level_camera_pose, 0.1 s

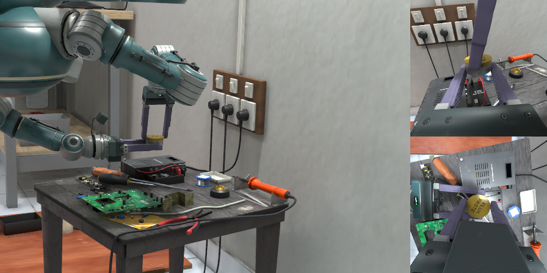R -128 358 1747, -10 96 27, 94 0 35, 49. L -126 388 1745, 94 1 34, 34 0 -94, 46. Camera 504, 1 20 98, 100 -3 0
R468590687490596527594500535049 L469597686594501534534500406046

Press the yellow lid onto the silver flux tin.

R468592687490596526594500535040 L469596686594501534534500406036
